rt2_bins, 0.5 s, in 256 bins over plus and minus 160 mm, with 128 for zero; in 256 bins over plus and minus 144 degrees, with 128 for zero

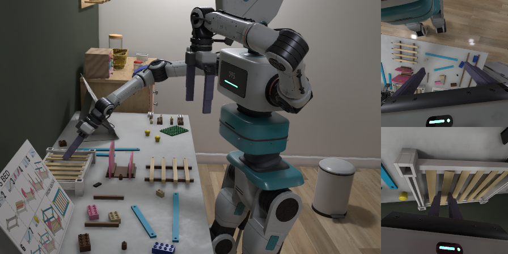R 696 -348 62, 61 1 -79, 30 92 24, 21. L 341 152 418, 0 0 -100, 0 100 0, 128. Base. Camera 840 1294 772, -37 -87 -33, -93 37 6

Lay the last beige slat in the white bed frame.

0 129 129 126 121 131 128 255 128 128 128 128 128 128 0 128 128 128
